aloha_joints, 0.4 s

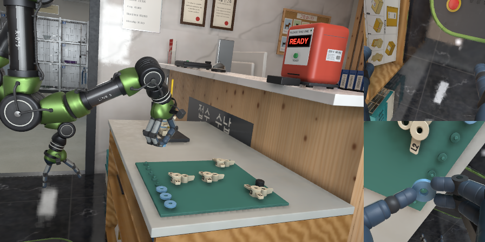R joints 12 -7 124 26 -85 142, 455 -248 850, 2 -1 -100, -85 -53 -1, 17, tips 0 -18 128, 12 16 130, -12 18 130. L joints 4 -33 92 0 -85 0, 165 226 548, 24 2 -97, -97 -7 -24, 126, tips 0 75 145, 12 -74 147, -12 -74 147. Torso joints 583. Base. Camera 172 -1076 1118, 38 90 -21, 93 -36 9
[0.067, -0.582, 1.609, 0.003, -1.478, 0.007, 1.00, 0.000, 0.075, 0.145, 0.012, -0.074, 0.147, -0.012, -0.074, 0.147, 0.201, -0.114, 2.165, 0.456, -1.491, 2.475, 0.14, 0.000, -0.018, 0.128, 0.012, 0.016, 0.130, -0.012, 0.018, 0.130, 0.583, 0.000, 0.000, 0.000]

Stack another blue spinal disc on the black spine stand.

[0.067, -0.581, 1.609, 0.003, -1.478, 0.006, 1.00, 0.000, 0.075, 0.145, 0.012, -0.074, 0.147, -0.012, -0.074, 0.147, -0.075, 0.052, 2.174, 0.436, -1.620, 2.570, 0.02, 0.000, -0.016, 0.128, 0.012, 0.014, 0.129, -0.012, 0.015, 0.130, 0.583, 0.000, 0.000, 0.000]
